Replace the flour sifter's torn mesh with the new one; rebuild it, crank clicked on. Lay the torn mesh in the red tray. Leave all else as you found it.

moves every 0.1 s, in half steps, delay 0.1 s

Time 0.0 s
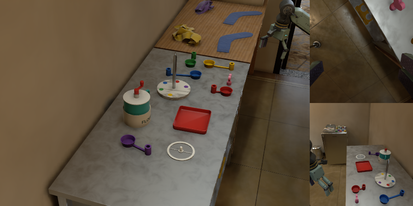C535 R654738701489599501441493580120e734726679

hold
R500496500
R500484500e500484500
R500466500e500466500
R500454500e499456498
R500452500e497456500
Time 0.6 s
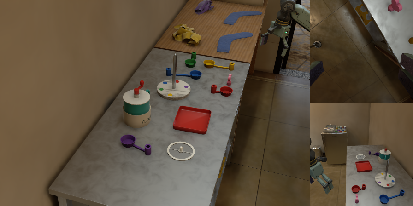C535 R654731701489599501441493580120e733720679

R500452500e497456500
R500458500e500458500
R500462500e502460499
R500462500e500462500
R500462500e500462500
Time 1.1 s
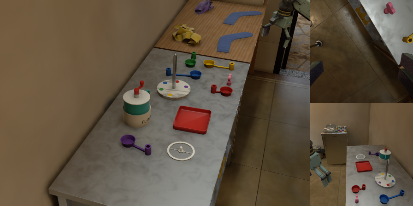C535 R654720701489599501441493580120e733711679

R500468500e504464502
R500484500e505476504
hold
hold
hold
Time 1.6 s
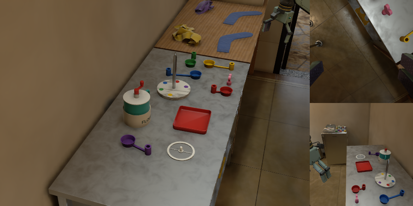C535 R654715701489599501441493580120e734703679

hold
hold
B503501502
B512505507
B525510515
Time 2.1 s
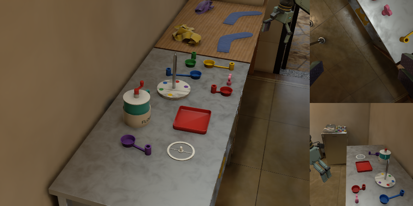C535 R652715701489599501440492580120e731703680

B536515522
B546518527
B553521531
B556523534
B557524535
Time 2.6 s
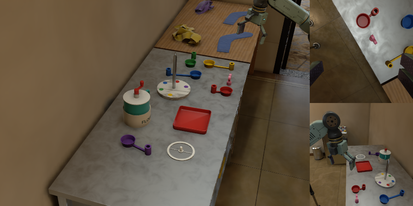C535 R617715694489599500433493574120e702703680

B557524535
B552522532
B547520529
B537515522
B528511516
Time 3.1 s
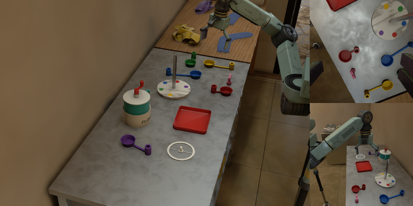C535 R569715679490599499424493565120e651703675

B516506510
hold
hold
hold
hold
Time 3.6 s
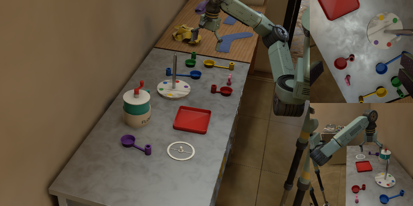C535 R564715676490599499423493564120e645703674

hold
hold
R478506489498498501493e494484492
R452514477494498502482e479480490
R431520468492498503500e456494496
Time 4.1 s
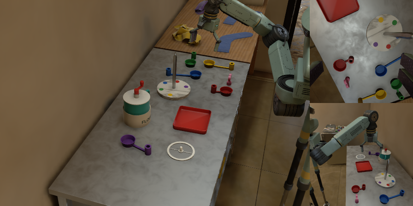C535 R558716674489599497423494563117e643701673

R420524463491498504474e441508500
R415528459491496504500
R413528459492496506478
R411526457490496507500
R414526457490496507485
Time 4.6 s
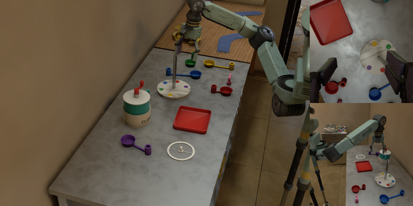C535 R538723664486598489421496561080e629703673

R413526459489498505500
R411526457489498505481
R413528459492496506500
R413526459492496506485
R413526459490496507500
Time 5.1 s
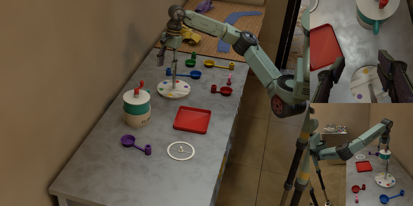C535 R512731651483596478419499558054e605709666

R415526459490496507485
R429522464492498506500
R445516473493498505500
R469508487
hold
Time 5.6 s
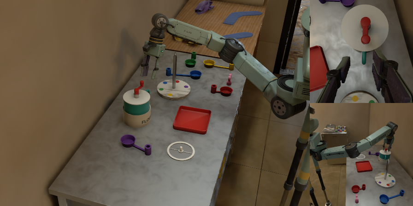C535 R495736643481594470417501556040e592713659

hold
hold
hold
hold
R501520502500502500500
R501542504500502500495
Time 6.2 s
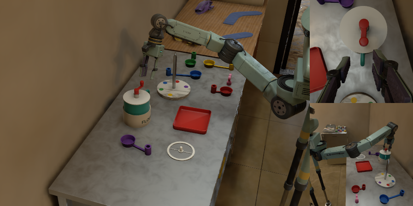C535 R495736643480593471417500556040e591713658

R501562509500502500500
R501572509500504500491
R502570506
R501564504500502500496
R501556502
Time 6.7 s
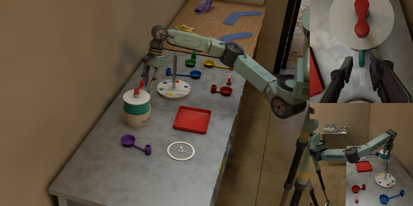C535 R495752645479594471419500558030e594721664

R501552502500500500497
R500542500
R500532500
R500518500
hold
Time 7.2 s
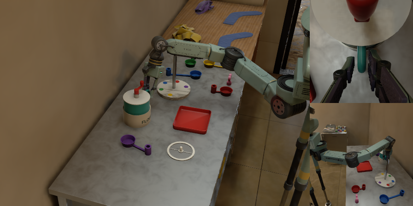C535 R495765645479594471419500559024e596728667

hold
R500500500500500500476
hold
hold
hold
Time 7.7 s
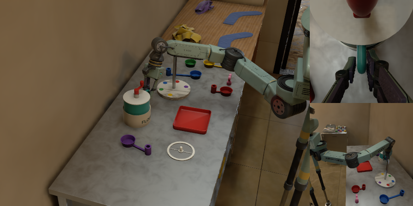C535 R495766645479594471419500559012e596728667

hold
hold
hold
hold
hold
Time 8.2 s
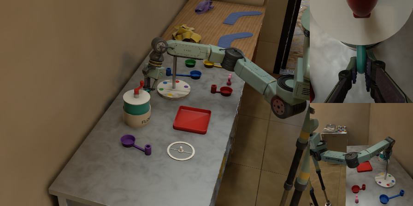C535 R495766645479594471419500559011e596728667

hold
R500482500
R500462500
R501446494
R503442483498502501500
R506452452498508501500
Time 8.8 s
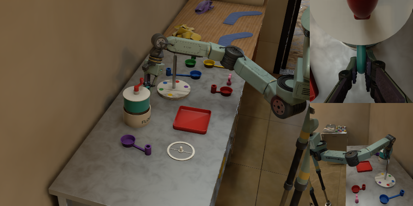C535 R495759645480594472419500559011e595725666

R511468422498514501500
R513480403498516501500
R515486399498518501500
R515492399497516500500
R513500400497516500500
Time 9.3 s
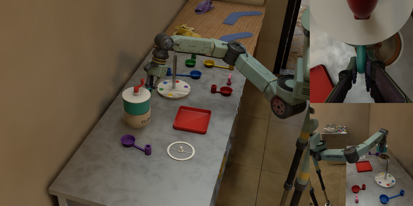C535 R498751624476594475427499569011e596718665

R512506399498516501500
R515512402498516501500
R515518402498516501500
R515524399498518501500
R515524402498518501500
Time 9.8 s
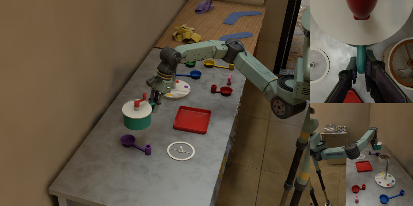C535 R502755594472594480440499580011e591712658

R513524403497516502500
R513522403497516502500
R515524402498516501500
R515522402498516501500e450514452
R513524400498518501500e445522446
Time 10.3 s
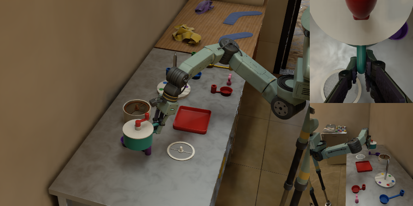C535 R506762567469594484454499589011e580710646

R512526406498518501500
R512528416498516501500
R509536443
R505544472498502501500
R503544491
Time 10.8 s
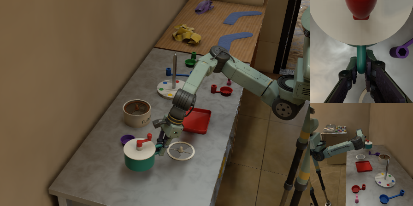C535 R509770547467594488466500594011e571711634

R500536497
R500518500
hold
hold
hold
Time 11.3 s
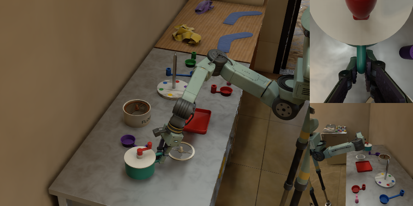C535 R509777546467594488466500594011e570715634

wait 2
R500508500500502503500
R500518500
R502522499500500503500
R500520500
R500514500
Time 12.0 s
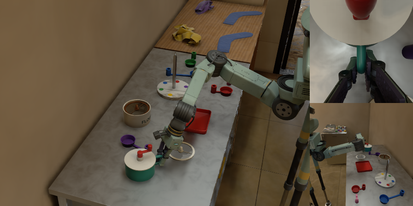C535 R510782546466593488467500594011e569717634

R500508500
hold
hold
R500502500500500500513
hold
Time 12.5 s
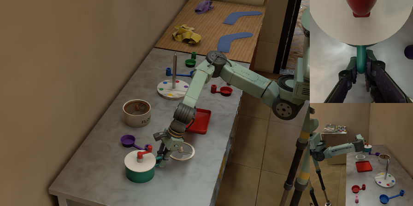C535 R509783546466593488467500594011e569717634

hold
R500500500
hold
hold
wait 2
R503482500500500500504
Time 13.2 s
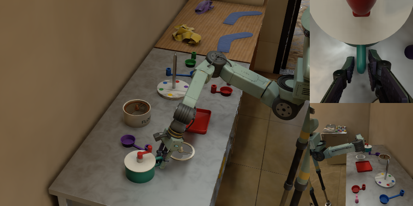C535 R509783546466593488467500594024e569717634

R504462502502500499512
R507446503
R506440505500500500511
R497442524500504500500
R488452545500510500500
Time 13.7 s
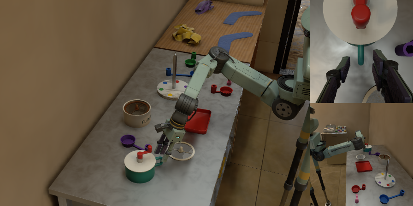C535 R511771547466593488467500594040e571712635

R478464569500514500500
R469470588500516500500e525510543
R464472598500518500500e522526546
R464476596500520500500e522518538
R465476597500520500500
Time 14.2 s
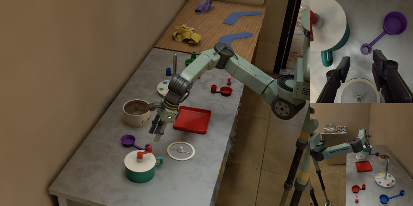C535 R503761568465593493481500598040e577712644

R466474594500518500500
R464474598500520500500
R464474596502520499500
R465474597503520500500
R465474597501520502500
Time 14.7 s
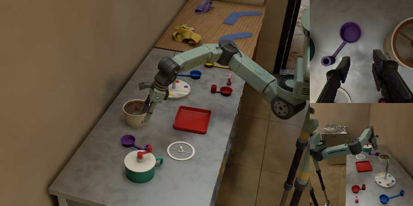C535 R493754595465594500499500600040e584711651

R465474597501520502500
R466476594500518500500
R466484592500518500500
R469494588501518502500
R478510556501512502500
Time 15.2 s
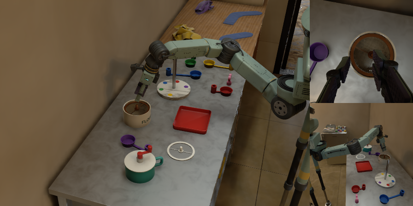C535 R484749621465593506517500599040e586710653

R492520523
R497518507
hold
hold
hold
hold
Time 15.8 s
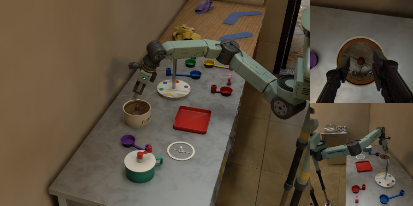C535 R482752626465593507520500598040e586712654

R500518497500500500496
R500540497500500500489
R500554497
R499556498500500500489
R500548500
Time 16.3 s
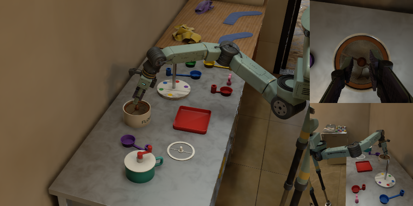C535 R482760626465593507520500598028e587715656

R500536500
R502518499
hold
hold
R501500502500500500476
hold
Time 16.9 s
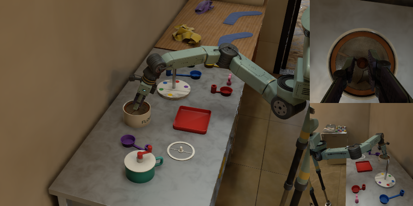C535 R482767625465593507520500598024e587718657

R500500500
hold
hold
hold
hold
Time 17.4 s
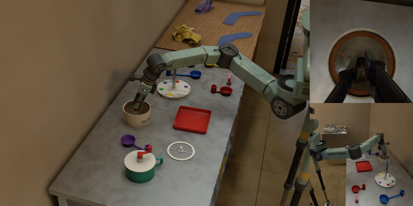C535 R482767626465593507520500598011e587719657

hold
hold
hold
R500482500
R503464500
R522450500500502500500
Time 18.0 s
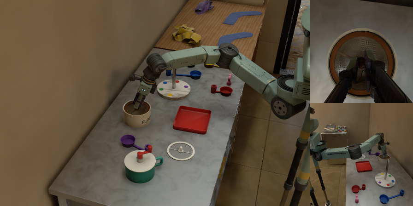C535 R482765626465593507520500598011e587718657

R545446498
R570450495500504500500
R587462495
R596480494500504497500e565484537
R599498495500504497500
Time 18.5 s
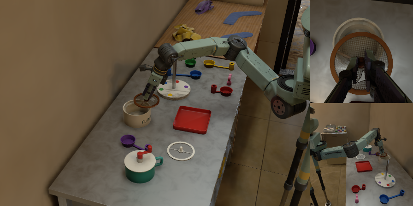C535 R497753625464593509523500597011e597710662

R599516495499504498500
R599526495499504498500
R601534495499506498500
R599536495
R601538495499504498500
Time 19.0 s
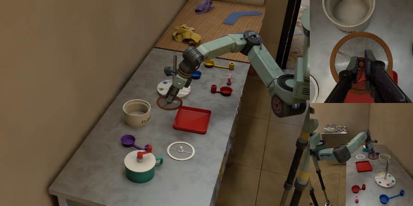C535 R526757623464593510527500596011e621710673

R598538493499504498500
R586542494499504498500
R570544495
R538542498500502497500
R513536498
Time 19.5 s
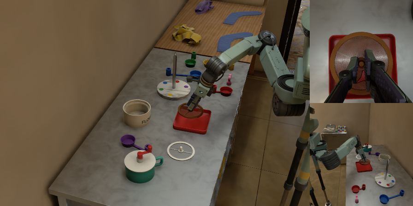C535 R549768622465593511530500595011e636713678

R502522499499500498500
hold
hold
hold
R500510500
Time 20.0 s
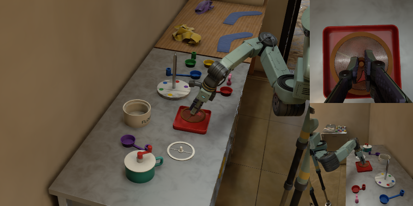C535 R549772622465593511530500595011e636714678

R500520500
R500528500
R500530500
R500528500
R500524500
